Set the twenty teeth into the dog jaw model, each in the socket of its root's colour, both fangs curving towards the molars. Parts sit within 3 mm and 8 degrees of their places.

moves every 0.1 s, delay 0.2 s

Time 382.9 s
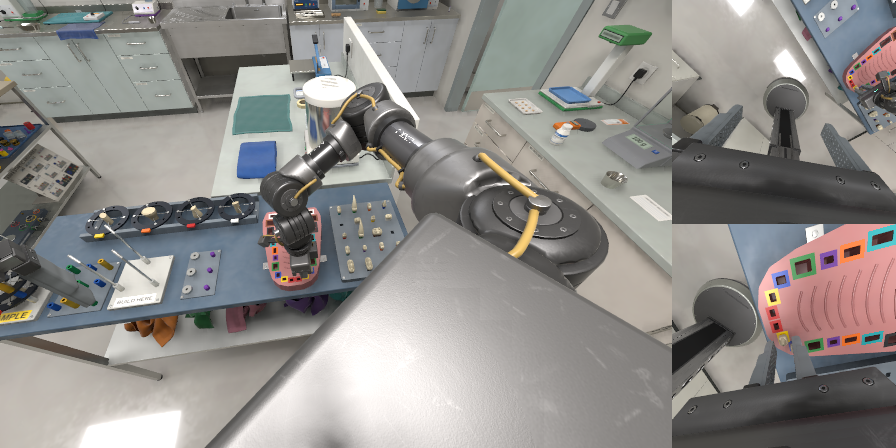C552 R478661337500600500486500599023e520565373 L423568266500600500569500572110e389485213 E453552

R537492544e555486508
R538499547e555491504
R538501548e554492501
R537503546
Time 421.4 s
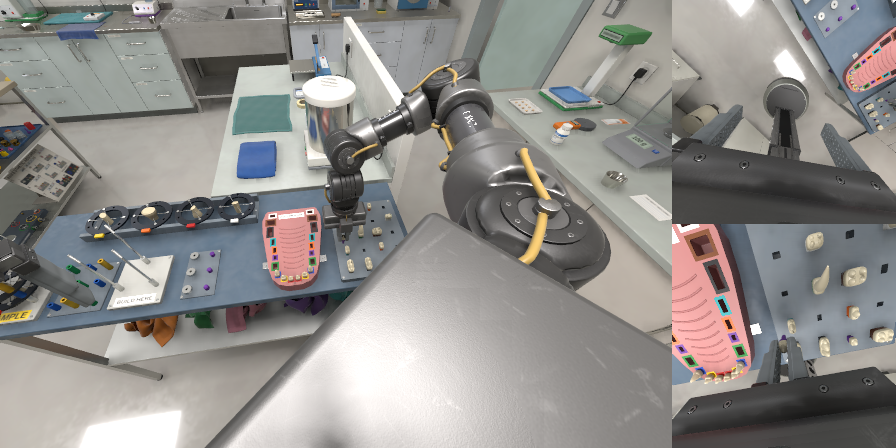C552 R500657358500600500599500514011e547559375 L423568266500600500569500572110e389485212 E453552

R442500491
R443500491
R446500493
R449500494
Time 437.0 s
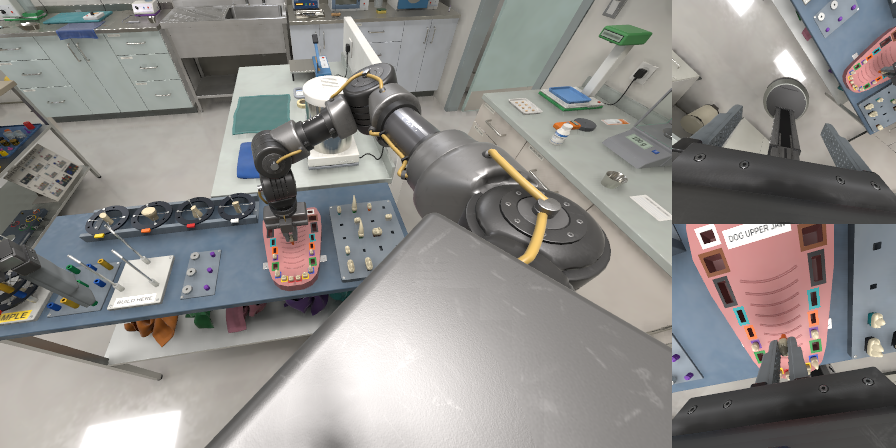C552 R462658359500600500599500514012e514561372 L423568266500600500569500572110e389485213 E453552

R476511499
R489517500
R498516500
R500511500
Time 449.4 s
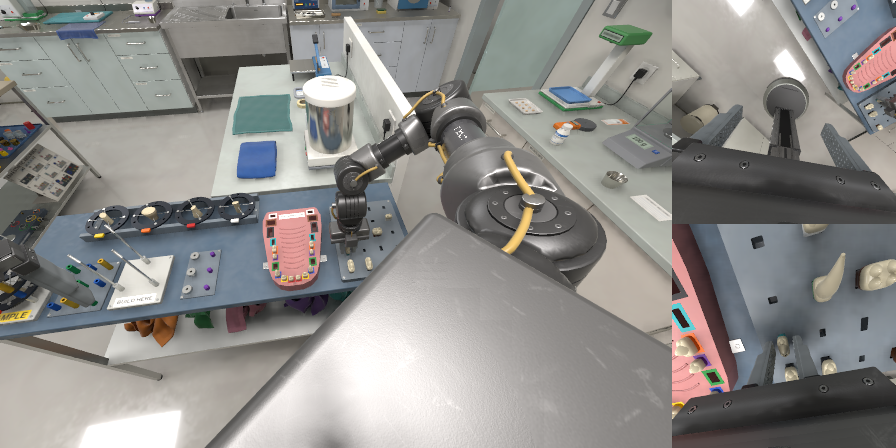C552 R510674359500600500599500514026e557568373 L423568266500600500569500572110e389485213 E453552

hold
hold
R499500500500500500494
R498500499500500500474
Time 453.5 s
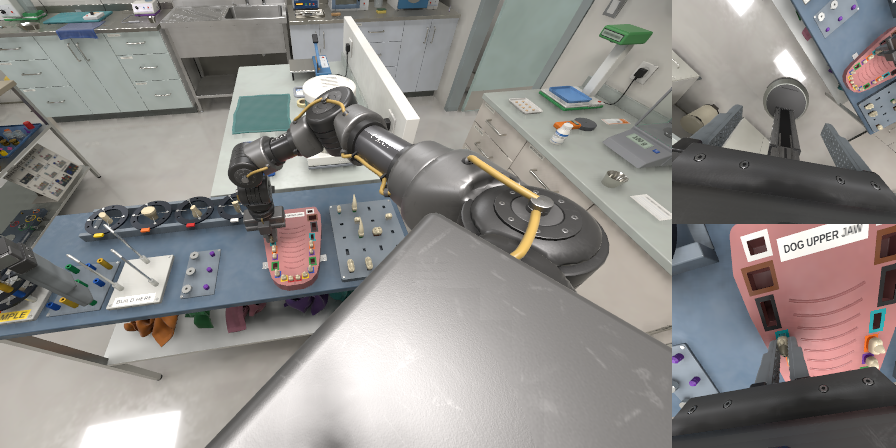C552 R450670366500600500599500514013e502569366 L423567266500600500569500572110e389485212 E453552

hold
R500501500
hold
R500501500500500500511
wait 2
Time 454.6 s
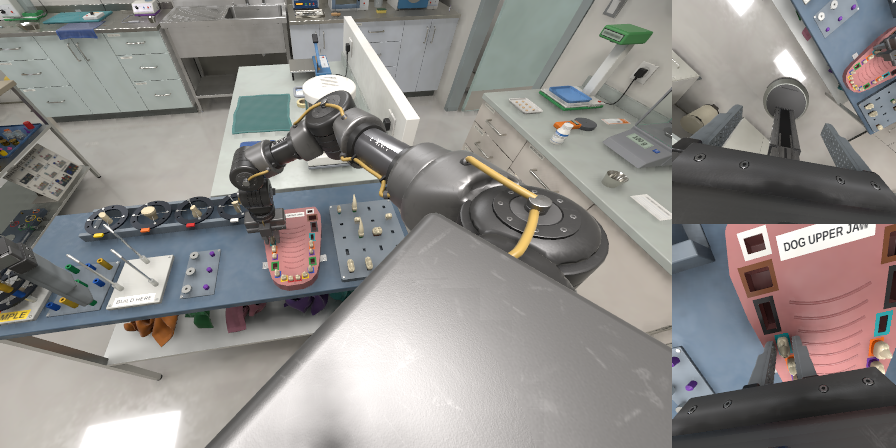C552 R450671366500600500599500514024e501570365 L423567266500600500569500572110e389485212 E453552

R501467501e504475506
R504454503
R515451510
R529462518
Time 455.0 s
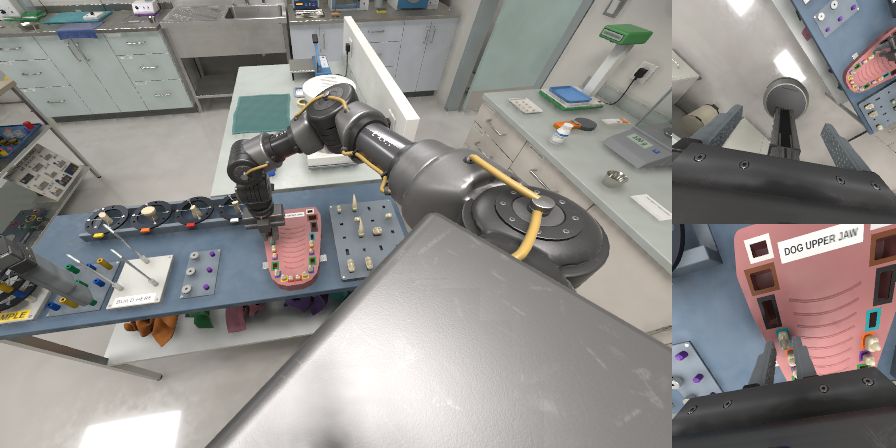C552 R450663367500600500599500514024e504561368 L423568266500600500569500572110e389485212 E453552

R542477527
R548490532
R551498534
R551501534
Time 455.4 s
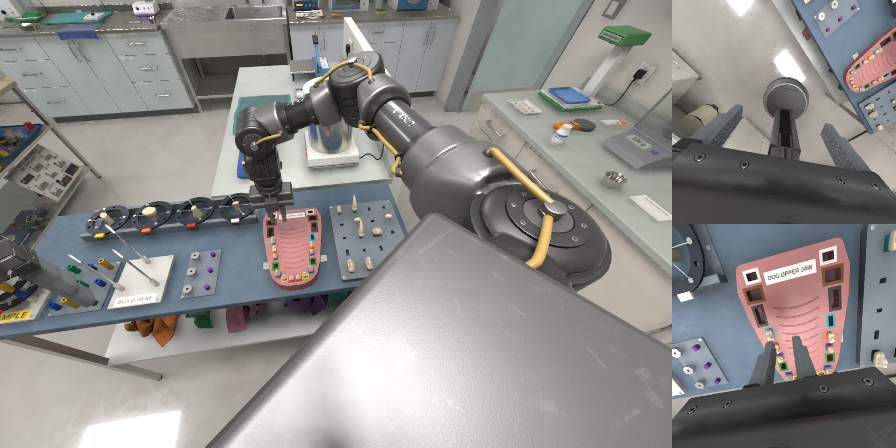C552 R462649375500600500599500514024e520554374 L423568266500600500569500572110e389485213 E453552

R550501533
R549500532e541496504
R549506532e537499502
R547515531e530504501
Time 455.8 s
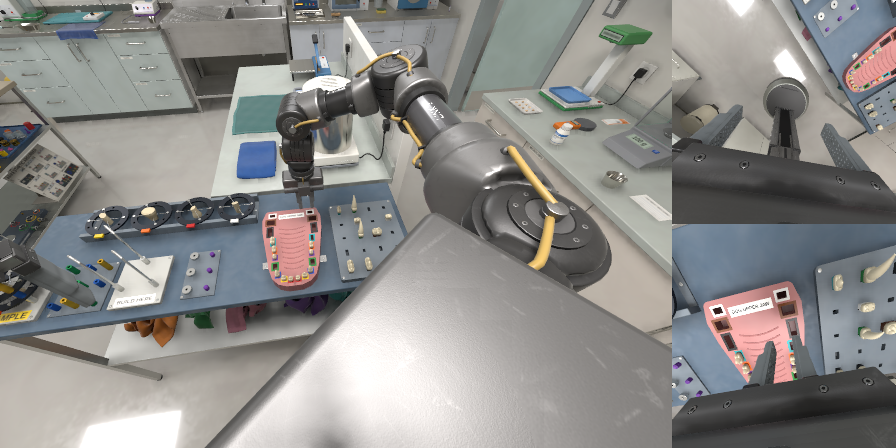C552 R482649388500600500599500514024e538553376 L423568266500600500569500572110e389485212 E453552

R540528526
R530540519
R518544511
R507540506
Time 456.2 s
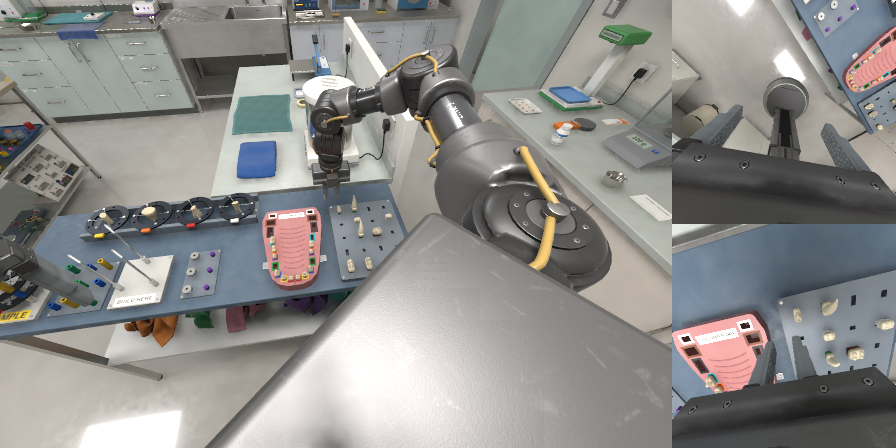C552 R500657400500600500599500514024e547558376 L422568266500600500569500572110e389485213 E453552

R501531502
R500521500
R500511499
R500504499
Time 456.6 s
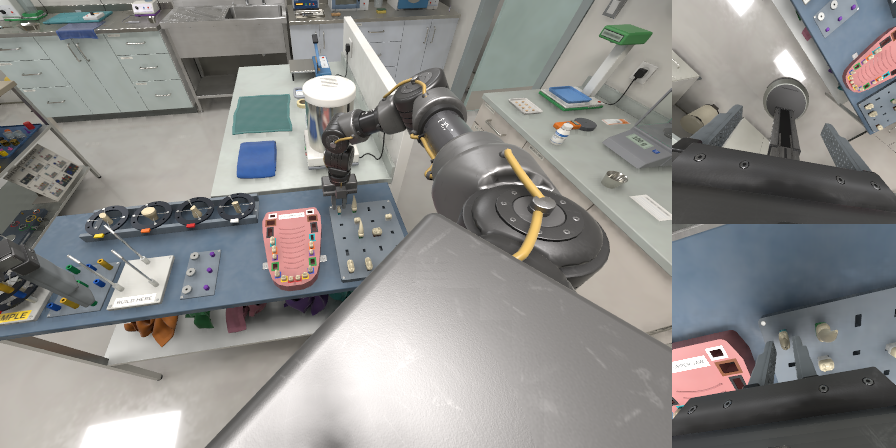C552 R504672402500600500599500514024e544566375 L423568266500600500569500572110e389485212 E453552

hold
hold
hold
hold
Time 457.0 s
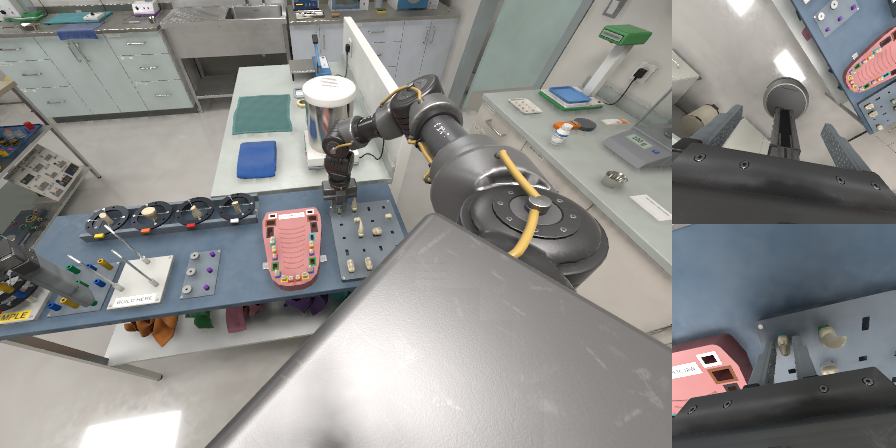C552 R503674402500600500599500514024e544566375 L423568266500600500569500572110e389485212 E453552

R500500500500500500476
hold
hold
hold
R500499500
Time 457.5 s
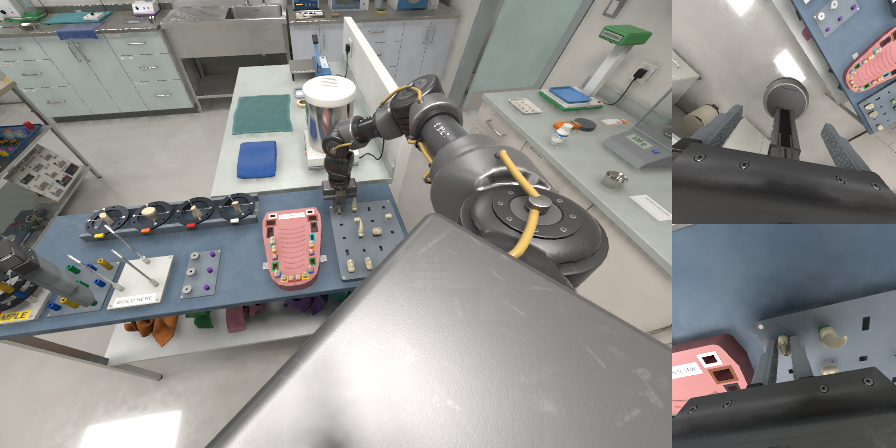C552 R503674402500600500599500514013e544566375 L423568266500600500569500572110e389485213 E453552

R500495500
R500489500
R500479500
R499470497
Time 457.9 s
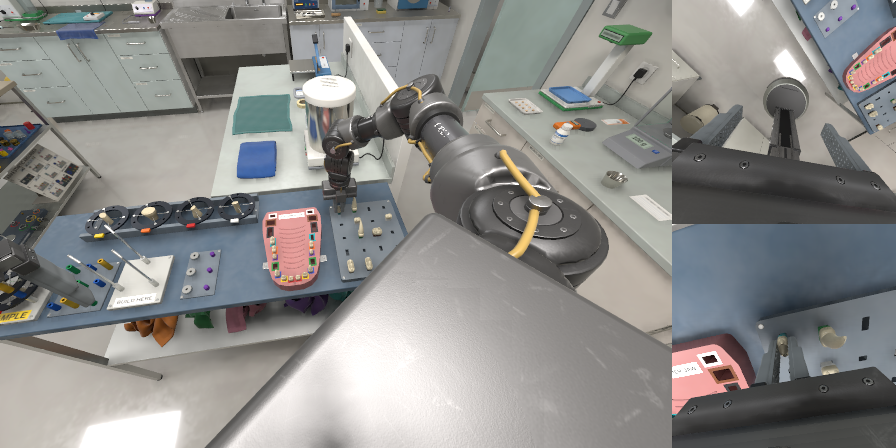C552 R503673402500600500599500514013e545565375 L423568266500600500569500572110e389485212 E453552

R492464488
R484465477
R474477465e491486502
R469490456
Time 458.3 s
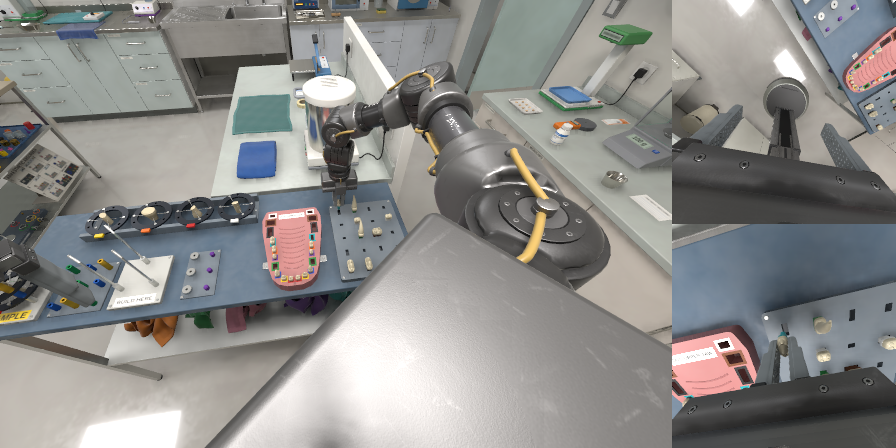C552 R501661399500600500599500514013e548558375 L423568266500600500569500572110e389485212 E453552

R466499453
R468500457
R473503462
R478505468
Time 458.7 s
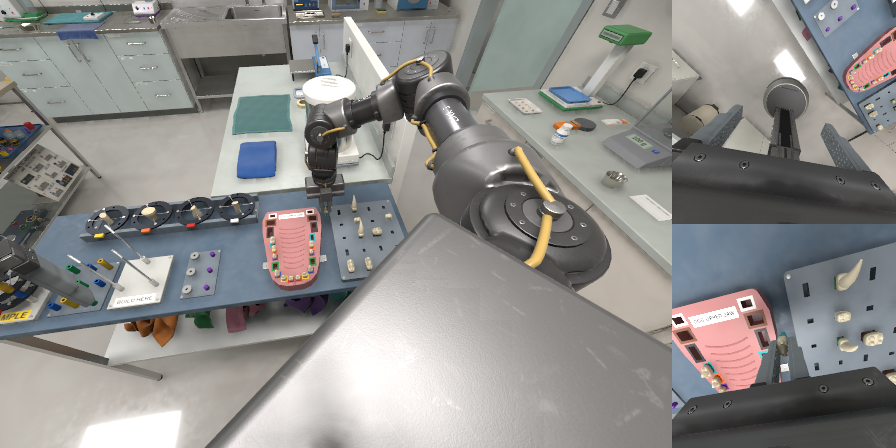C552 R489657382500600500599500514013e540557376 L423568266500600500569500572110e389485213 E453552

R486512480
R493517491
R498517497
R500511500
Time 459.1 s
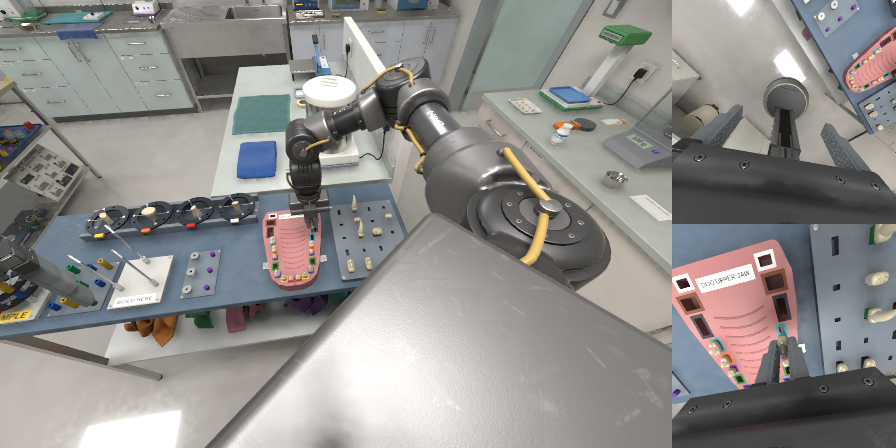C552 R481660371500600500599500514013e533561375 L423568266500600500569500572110e389485213 E453552

R501505500
hold
hold
hold
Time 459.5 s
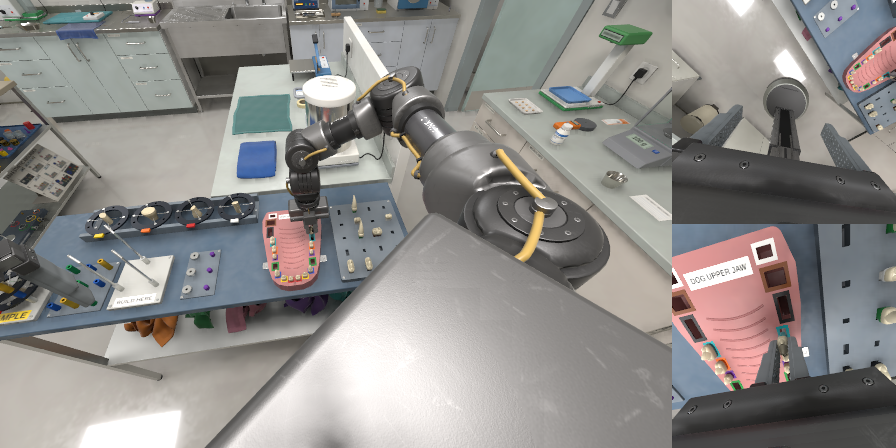C552 R481664371500600500599500514013e533563375 L423568266500600500569500572110e389485212 E453552

hold
R499504500
R499509500e494503499
R500514500
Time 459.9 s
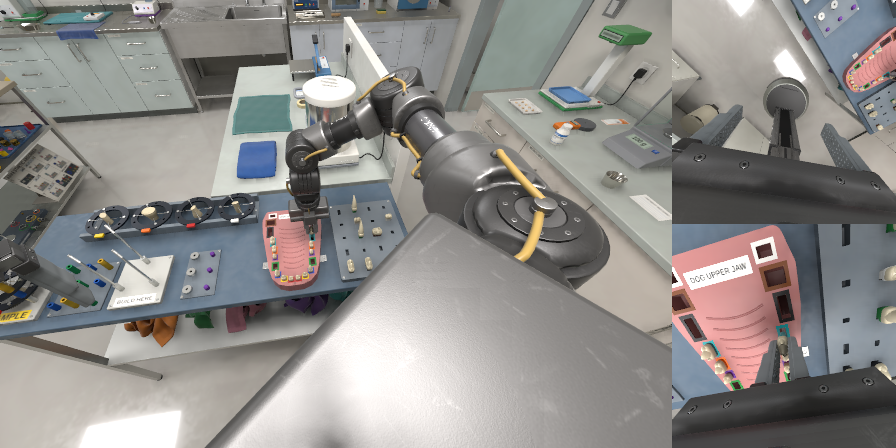C552 R481664371500600500599500514013e533563375 L423568266500600500569500572110e389485213 E453552

R500515500
R501514499
R500511500
R500507500
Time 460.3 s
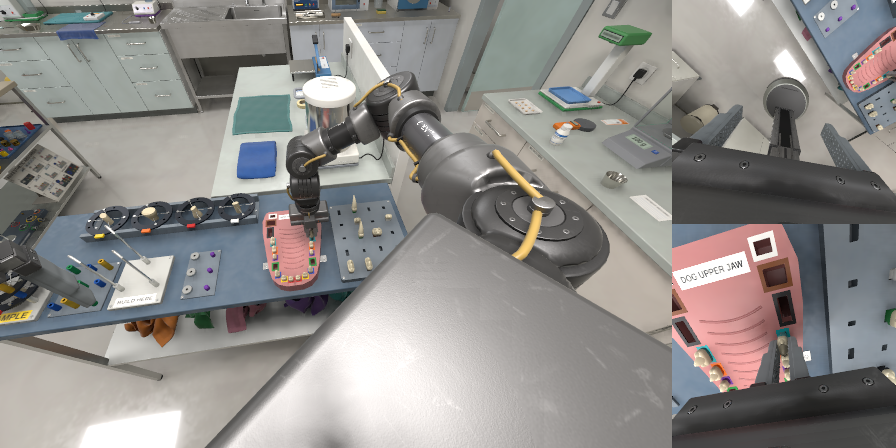C552 R481670371500600500599500514013e531566375 L423568266500600500569500572110e389485213 E453552

hold
hold
hold
hold
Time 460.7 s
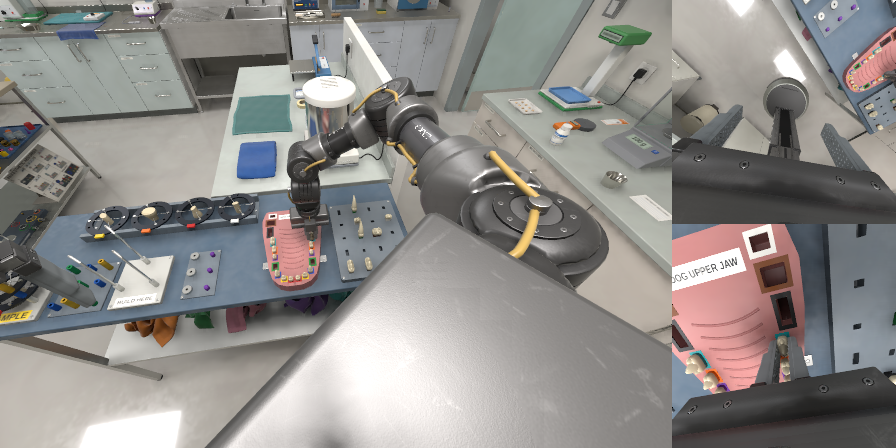C552 R481672371500600500599500514013e531567374 L423568266500600500569500572110e389485213 E453552

R500501500500500500511
hold
hold
hold
R500493500
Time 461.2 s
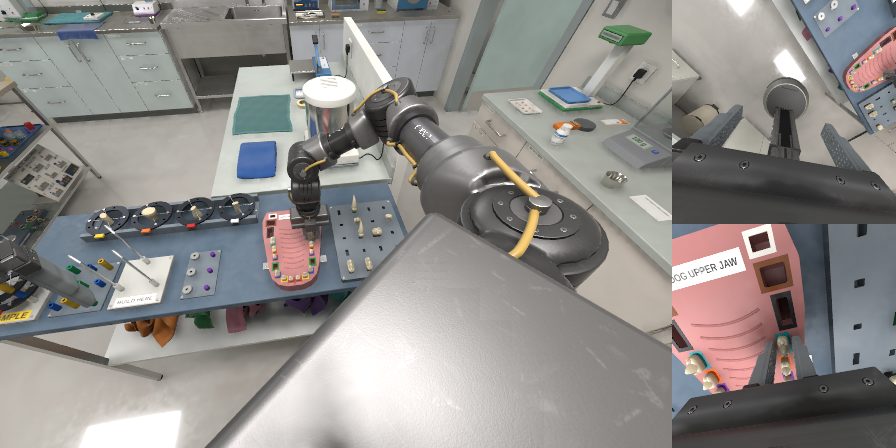C552 R481672371500600500599500514024e531567374 L423568266500600500569500572110e389485213 E453552

R500482500
R505471495
R516465486
R528471476500500500504
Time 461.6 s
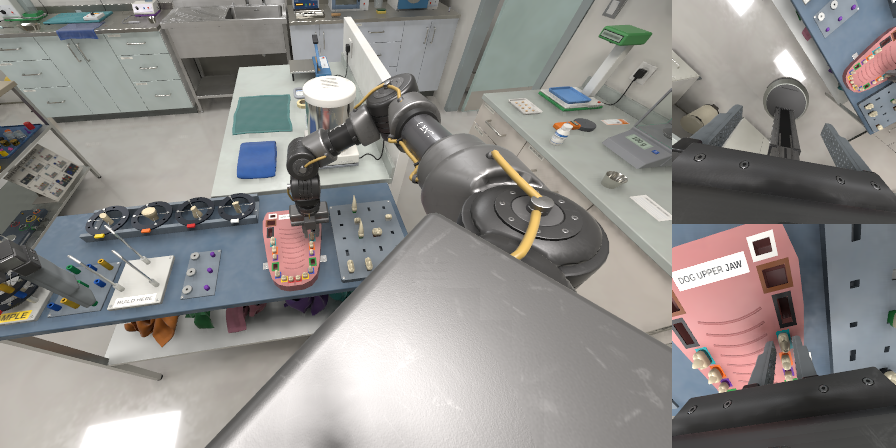C552 R482666370500600500599500514024e533564375 L423568266500600500569500572110e389485213 E453552

R539484468e533489502
R545496462
R547500461
R543507463499500499503
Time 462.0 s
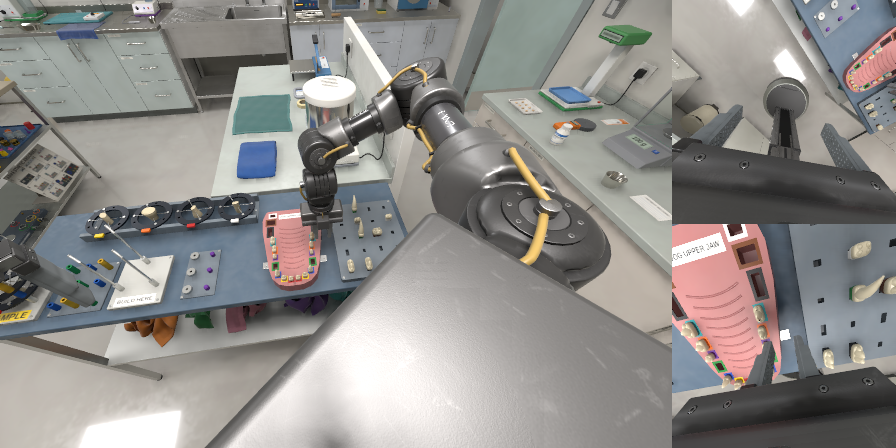C552 R495657359499600501599501514028e546558376 L423567266500600500569500572110e389485212 E453552

R538520467
R527529476
R514533488
R506529496500500500500
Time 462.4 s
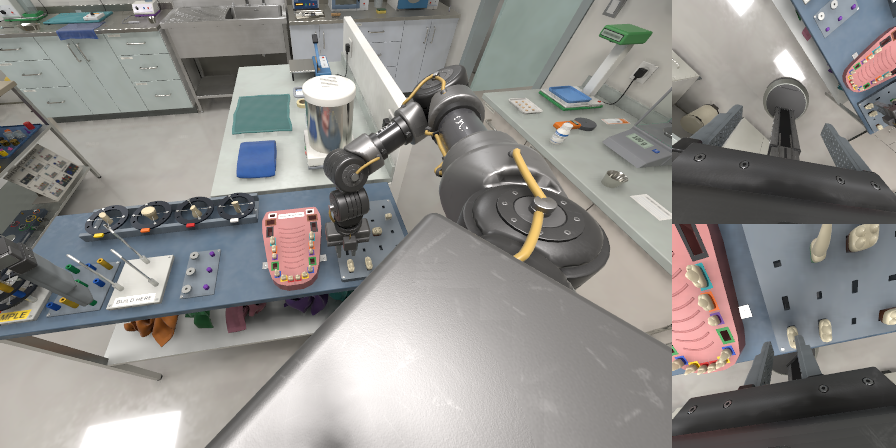C552 R510664345500600500599500514031e555564374 L423567266500600500569500572110e389485212 E453552

R501522499
R500512500
hold
hold
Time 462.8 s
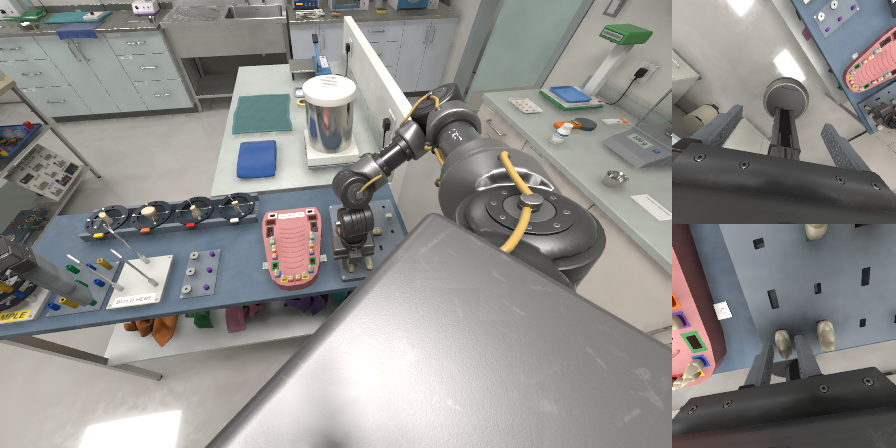C552 R512673344500600500599500514031e555570373 L423567266500600500569500572110e389485212 E453552

hold
hold
R500500500500500500469
hold
hold
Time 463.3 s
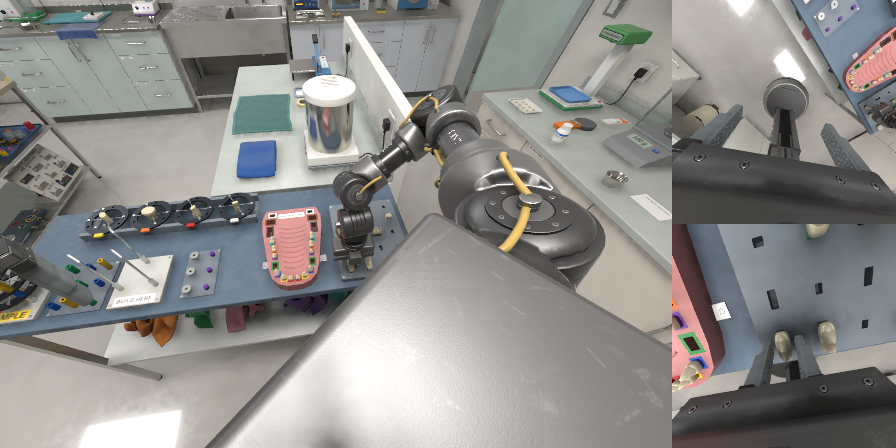C552 R512673344500600500599500514031e555570373 L423567266500600500569500572110e389485212 E453552

hold
R500499500
R500495500e498494501
R499489500
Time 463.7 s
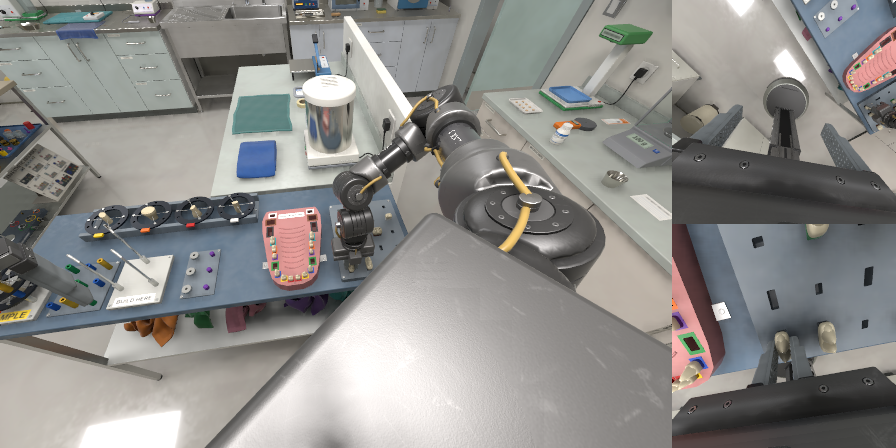C552 R512673344500600500599500514018e555570373 L423567266500600500569500572110e389485212 E453552

R499479500
R498471501
R488465505
R475465511
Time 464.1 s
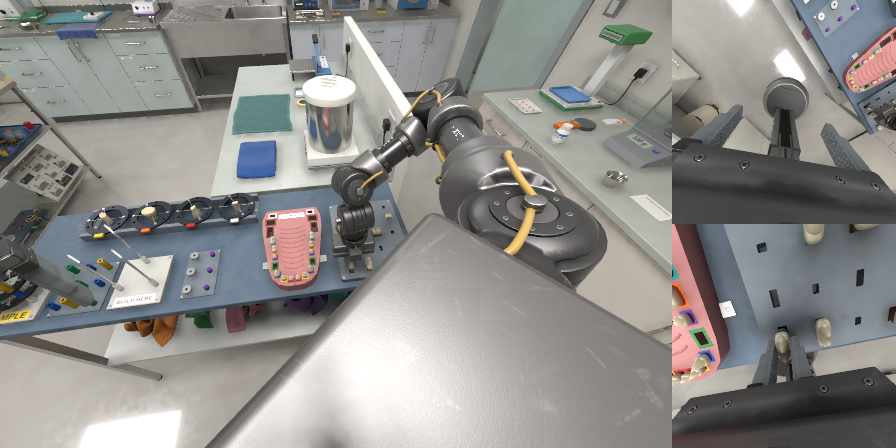C552 R512666345500600500599500514018e556566374 L423567266500600500569500572110e389485212 E453552

R461477518
R451490523e461489504
R445498526e456494502
R444500526e454497499
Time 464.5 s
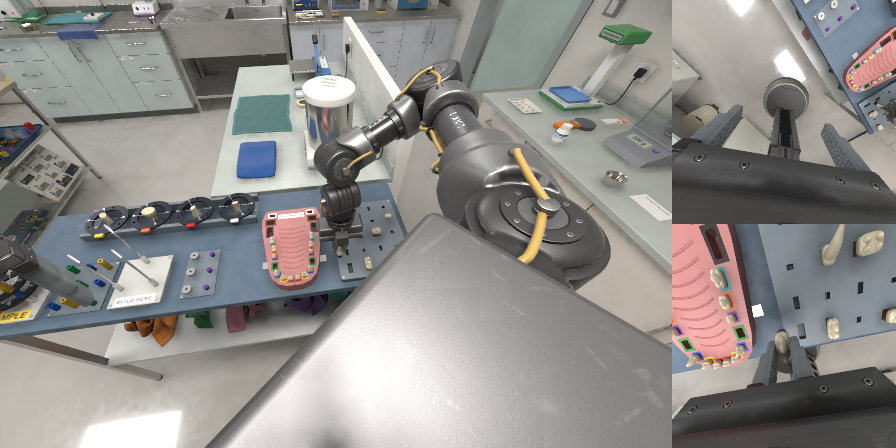C552 R498657351500600500599500514018e545559376 L423567266500600500569500572110e389485213 E453552

R445500525e456499497
R446500525e456498495
R447499525
R446499525
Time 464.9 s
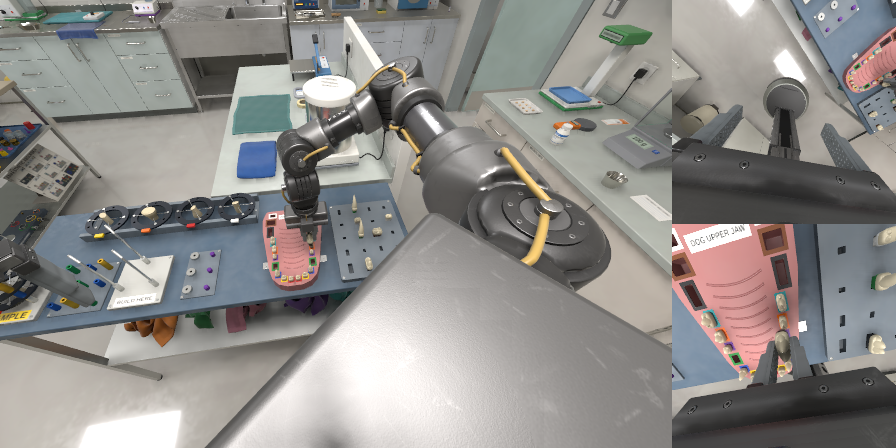C552 R476657362500600499599500514018e527558375 L423567266500600500569500572110e389485212 E453552

R448500524
R452500523
R459501520
R466504516
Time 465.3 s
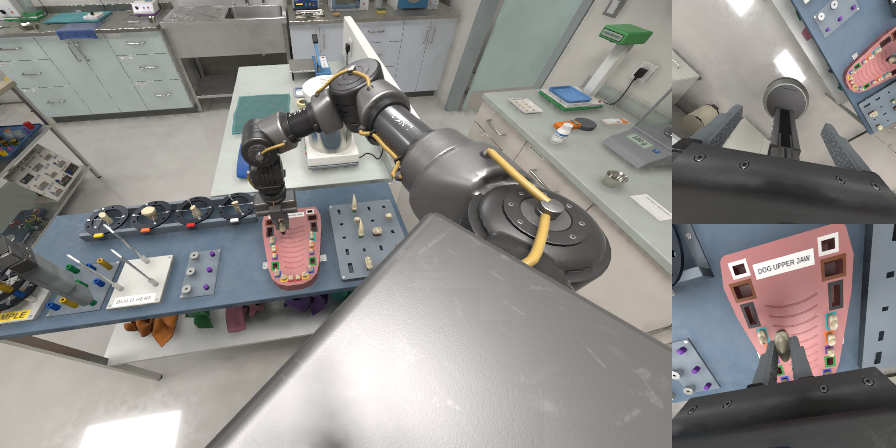C552 R455656372500600499599500514018e509559370 L423567266500600500569500572110e390485212 E453552

R480512510
R492518504
R500517501
R501511501
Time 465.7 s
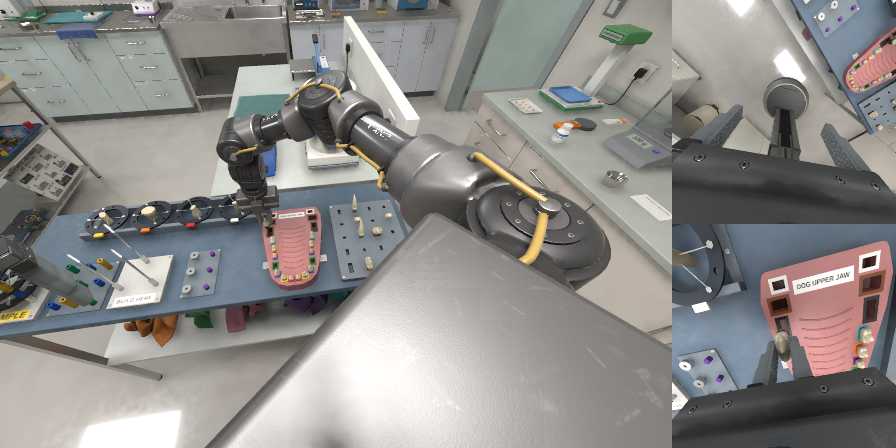C552 R445660376500600500599500514018e498562365 L423567266500600500569500572110e390485212 E453552

R501505500
hold
hold
R500500500
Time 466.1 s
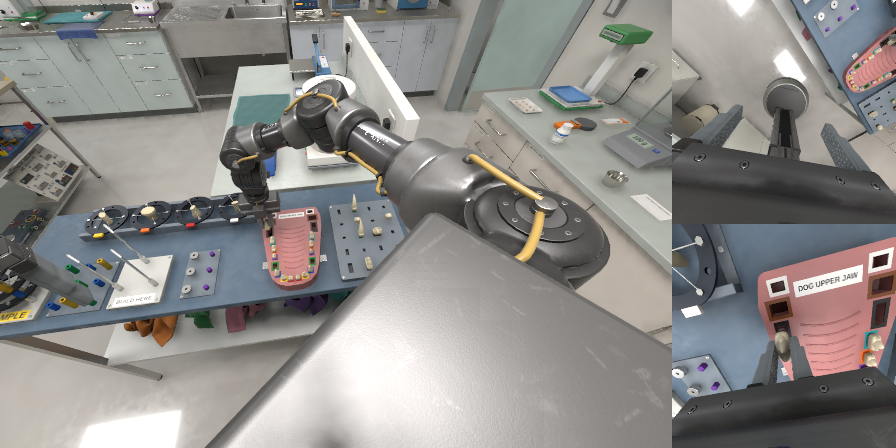C552 R445663376500600500599500514018e497564364 L423567266500600500569500572110e389485212 E453552

hold
R501502500
R500506500
R500511500
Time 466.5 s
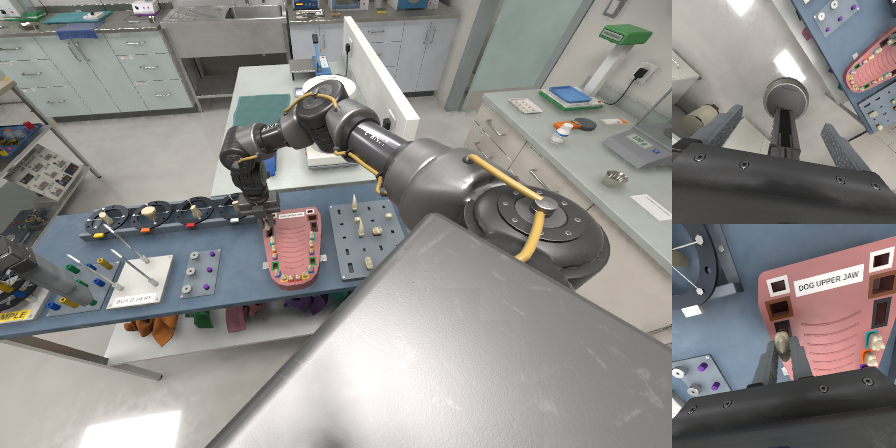C552 R445664376500600500599500514018e497565364 L423567266500600500569500572110e389485212 E453552

R500514500
R500515500
R500513500
R500509500
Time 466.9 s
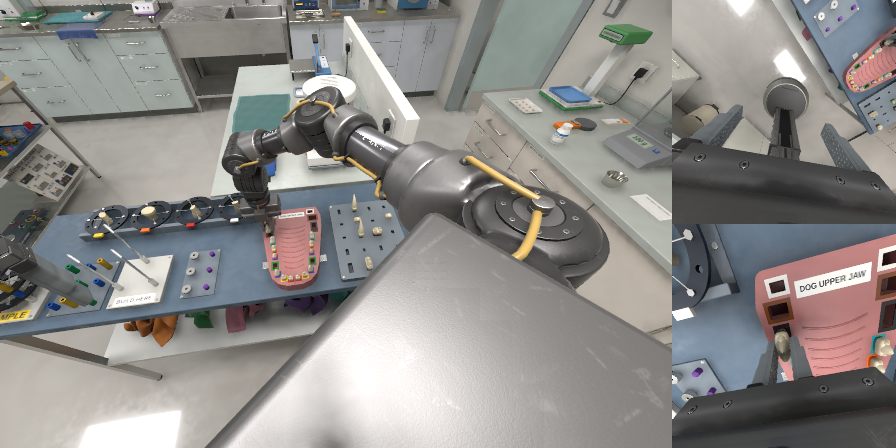C552 R445669376500600500599500514018e496568363 L423567266500600500569500572110e389485212 E453552

hold
hold
hold
hold
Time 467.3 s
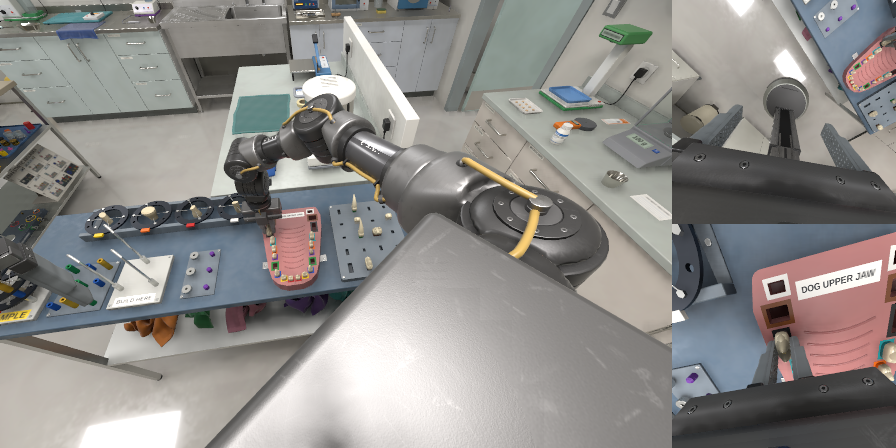C552 R445671376500600500599500514018e496570363 L423567266500600500569500572110e389485212 E453552

R500501500500500500511
hold
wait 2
R500493500
R500482500
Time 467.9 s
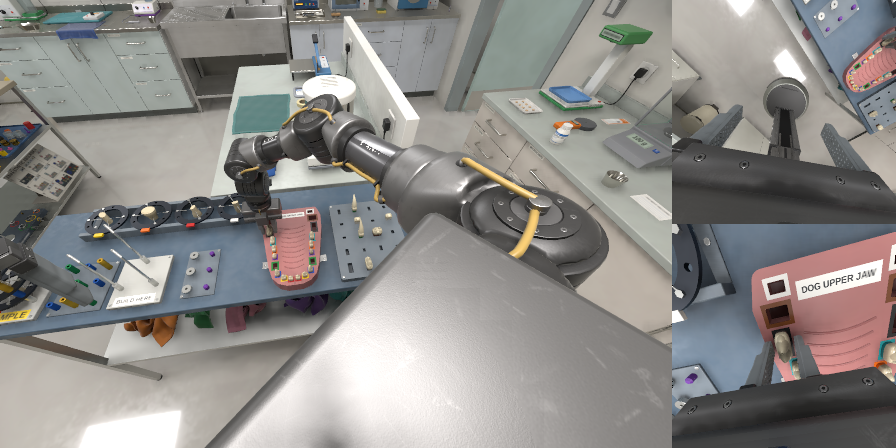C552 R445671376500600500599500514029e496570363 L423567266500600500569500572110e389485212 E453552

R501467499
R504454498e511467511
R514450495e521464515
R529457489e535469518
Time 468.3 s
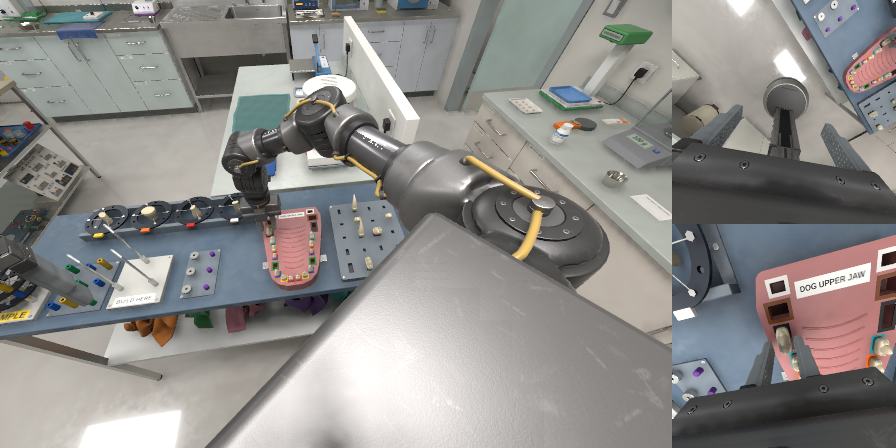C552 R446662376500600500599500514029e499562366 L423567266500600500569500572110e389485212 E453552

R543472484e545479519
R553486482
R557497480
R558500479
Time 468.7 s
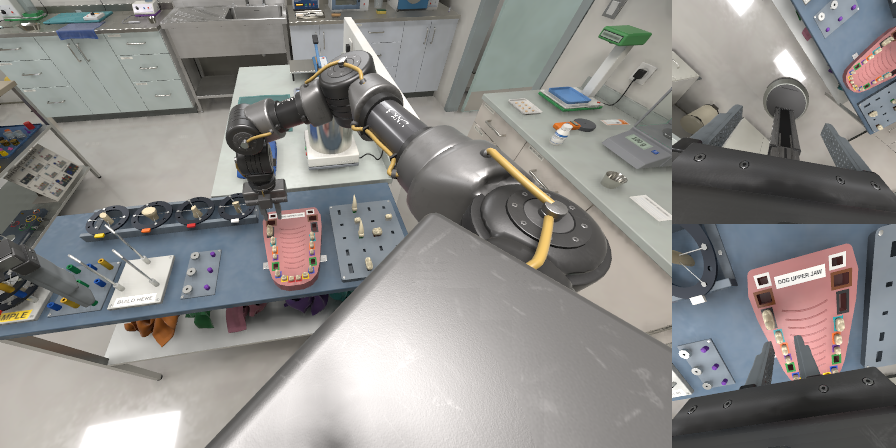C552 R458648372500600501599500514029e516553373 L423568266500600500569500572110e389485213 E453552

R557501479
R556501479
R557501478e548499503
R557500478
